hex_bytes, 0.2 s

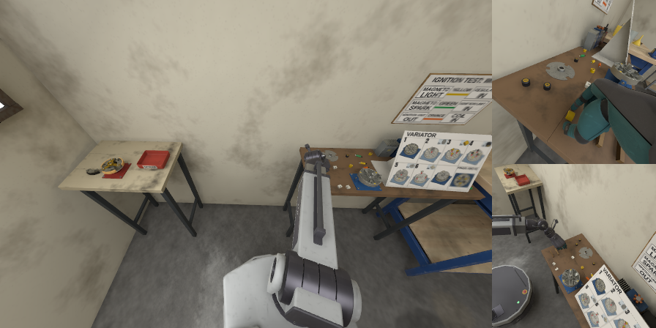R 414 743 624, -5 94 34, 99 0 15, 10, tips 15 27 122, 15 69 123, 7 34 82, -8 30 73, -18 32 66. Base. Camera 760, 0 75 66, 100 0 0

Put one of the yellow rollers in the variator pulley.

8038097F284C7B75FBE288008008008008008008008008007F380480D800800800800800800
